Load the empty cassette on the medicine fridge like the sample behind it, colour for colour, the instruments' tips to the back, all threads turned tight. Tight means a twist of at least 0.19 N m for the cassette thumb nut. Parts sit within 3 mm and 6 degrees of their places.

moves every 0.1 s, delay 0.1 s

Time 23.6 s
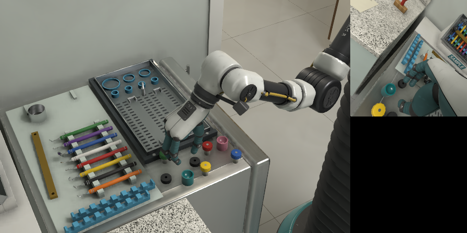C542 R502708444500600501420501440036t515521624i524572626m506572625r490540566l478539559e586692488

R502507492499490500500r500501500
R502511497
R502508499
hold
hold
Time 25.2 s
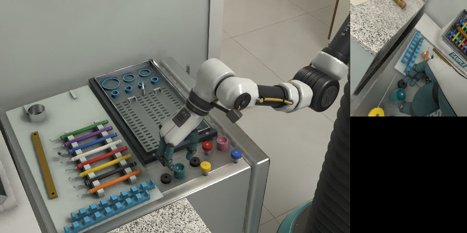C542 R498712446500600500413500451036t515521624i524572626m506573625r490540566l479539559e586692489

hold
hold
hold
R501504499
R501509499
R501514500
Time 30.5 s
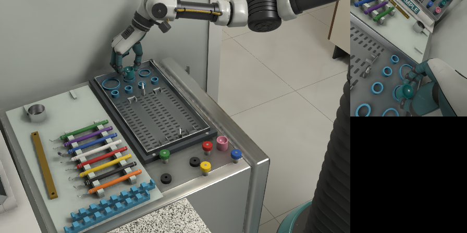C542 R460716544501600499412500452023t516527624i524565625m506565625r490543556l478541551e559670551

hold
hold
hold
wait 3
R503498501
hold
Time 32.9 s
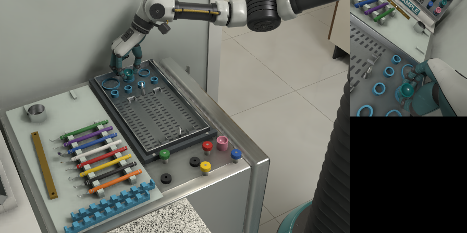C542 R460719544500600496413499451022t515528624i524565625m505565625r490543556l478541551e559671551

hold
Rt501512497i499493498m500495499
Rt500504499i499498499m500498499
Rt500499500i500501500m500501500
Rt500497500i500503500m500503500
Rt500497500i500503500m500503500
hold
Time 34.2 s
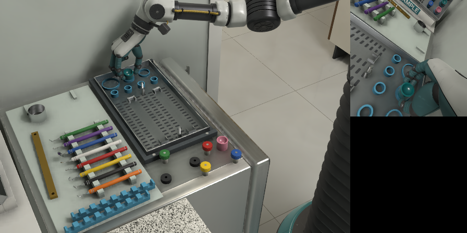C542 R460719544501600497413499451031t515524624i524570625m506570625r490541562l478540555e559671551

R503479499t500497500i500503500m500503500r500500502
R506474496500499500500
R509473491500497500500i500502500r500500502l501500501
R518480482500495500500r500500502
R527490471500492500500
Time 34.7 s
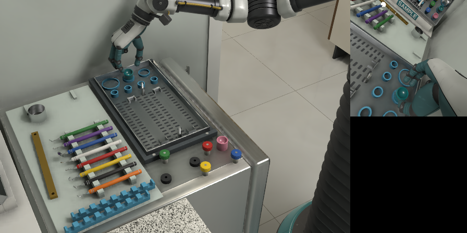C542 R462709542500600497414499449037t515521624i524573625m506573625r490541565l479539559e562671556

R536497462501488500500
R541498455501486500500
R543498451500486500500
R544498451500486500500
R544499452500485500500
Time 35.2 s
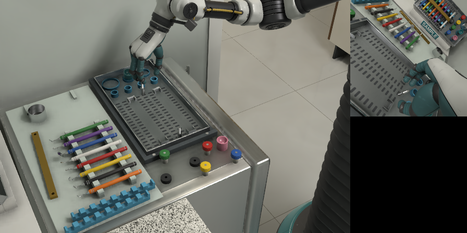C542 R481707520500600499427499432037t515521624i524573625m506573625r490541566l479539560e572680563

R543499451500485500500
R542499451500485500500
R543499451500485500500
R544498451500485500500
R543498452500486500500
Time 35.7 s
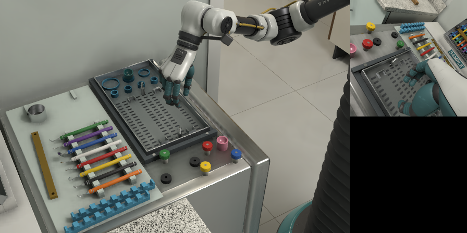C542 R504708495500600499448499414037t515521624i524573625m506573625r490541566l479539560e579692553

R541498453500486500500
R538498456501487500500
R533499462501489500500
R527501471501491499500
R517506483500494500500
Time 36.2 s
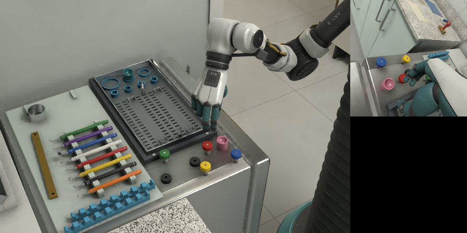C542 R524708473499600500469500405037t515521624i524573625m506573625r490541566l479539560e587703528

R507510493
R502508499
hold
R502499499
hold
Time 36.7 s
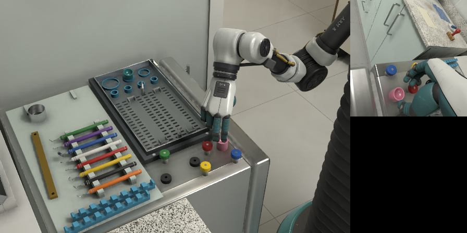C542 R526711471499600500472500404037t515521624i524573625m506573625r490541566l479539560e590705526

R501499499
R501504499500500499500
R501509499
R501514499
R501516499t500504500i500495500m500495500
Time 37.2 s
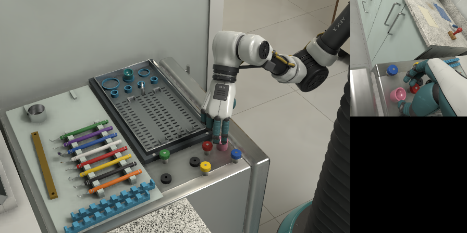C542 R527714470500600500472500404037t515521624i524573625m506573625r490541566l479539560e592705526

R501514499
R501510500i500495500m500495500
Rt500503501i500494500m500495500
Rt500503501i500495500m500495500
R501498499t500499500i500494500m500495500
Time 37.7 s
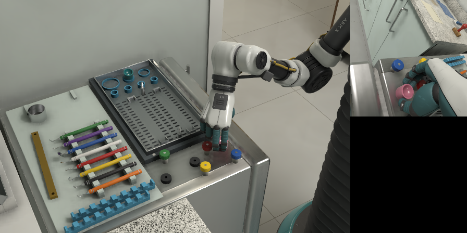C542 R527720470501600500472500404026t515525625i524566626m506566626r490541566l479539560e594706526

Rt500506498i499497499m500498499
Rt501514496i499496498m500496497r500500497l500500497
Rt502520495i499494498m500494497
Rt502518495r500500497
Ri499491497m499492497r499500497l501500498
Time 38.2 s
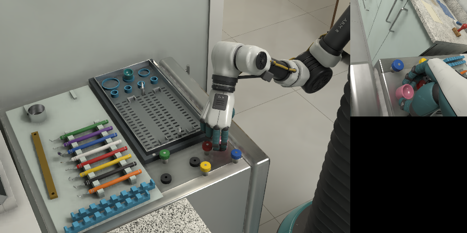C542 R526720470500600500472500404023t515527624i524565626m507565625r491541563l479540557e594706526

Rt501516496l501501498
R501499499r500500497l500501498
hold
Ri498492498r500501497l500500498
hold
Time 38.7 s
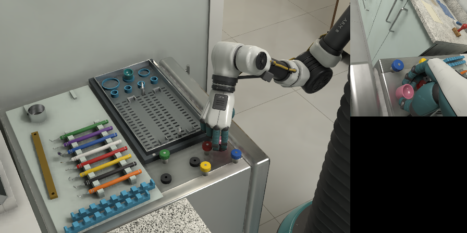C542 R526720470500600500472500404022t515527624i524564625m506564625r490541559l479540554e594706526

Rr500501498l500501498
R501494500
R501485500r500501498l500501498
R500476500
R500470500
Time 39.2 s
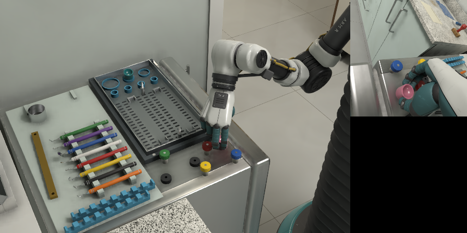C542 R526717470500600500472500404022t515527624i523565625m506564625r490542556l478542551e591705526

R497469505500501500500
R493473513500503500500
R485481524500507500500
R478491534500510499500
R472497543500512499500
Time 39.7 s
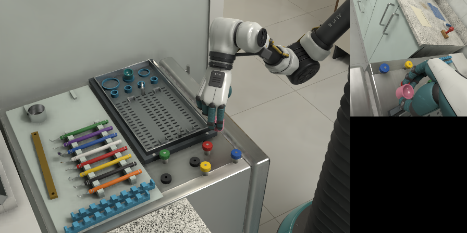C542 R521705477500600500466500406022t515527624i523565625m506564625r490542556l478542551e582699538

R469499549500513500500
R467498552500514500500
R466498552500515500500
R466498552501515500500
R466498551501515500500
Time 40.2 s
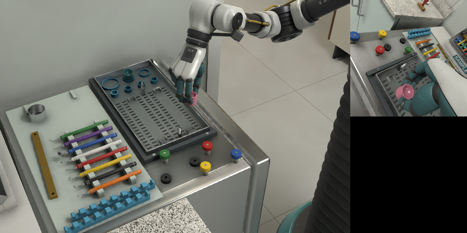C542 R503705504502600500443501418022t515527624i523565625m506564625r490542556l478542551e577682567

R466498552501515501500
R466498553500515501500
R466498552500514500500
R466498552501514500500
R468499549501514500500
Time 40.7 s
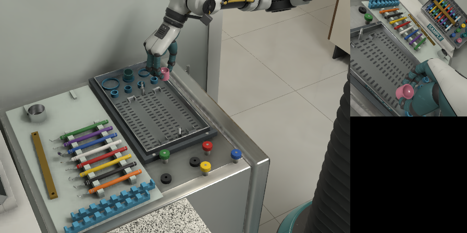C542 R484705532503600500423502436022t515527624i523565625m506564625r490542556l478542551e574670576

R470499545501513500500
R477507535501510500500
R487520521501506501500
R495527509501503501500
R499523502
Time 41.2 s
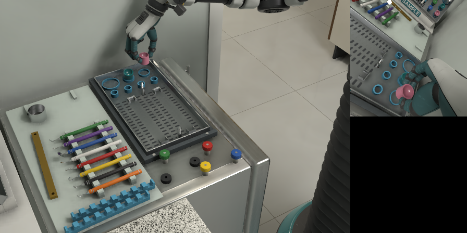C542 R471711551503600500413502451022t515527624i523565625m506564625r490542556l478542551e570671570

R501514499
hold
hold
hold
hold
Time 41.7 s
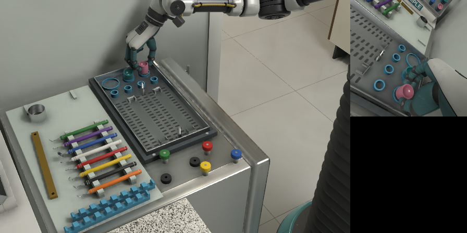C542 R471716551502600501413502451022t515527624i523565625m506564625r490542556l478542551e570673568

R502499500499500500500
R502499501t500516495i499491497m500493498r499501500
R502499501499501499500
hold
hold
hold
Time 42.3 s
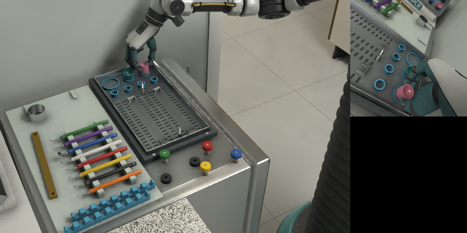C542 R471717551503600499412503452022t514527624i524564625m506565625r490543556l478542551e570672568

R502500499500499501500
R503503499501499502500
R503504499501500503500
R502503500501500502500
R502501500
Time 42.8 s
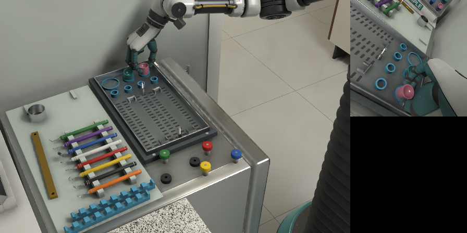C542 R471719551501600500413500451022t513527624i524564625m506565625r490543556l478542551e571673569

Rt503517496
hold
hold
Rt501508498i499496499m500496499
Rt499500500i500499500m500499500
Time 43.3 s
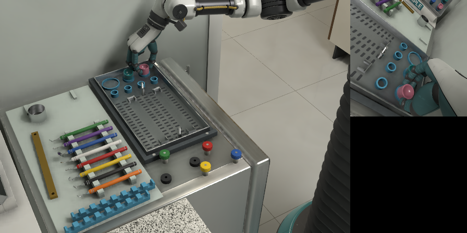C542 R471719551500600500413501451023t514526624i524565625m506565626r490543556l478542551e572674569

R501498499t500498500i500502500m500502500
Rt500496500i500504500m500504500
hold
hold
Rt500501500
Rm500502500
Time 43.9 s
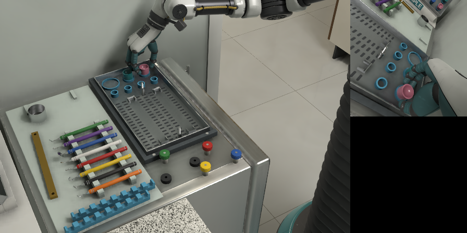C542 R471719551500600500413501451031t514522624i524569625m506568625r490543556l478542551e571674569

hold
Rm500503500
R501494500
R501488500
R501482499
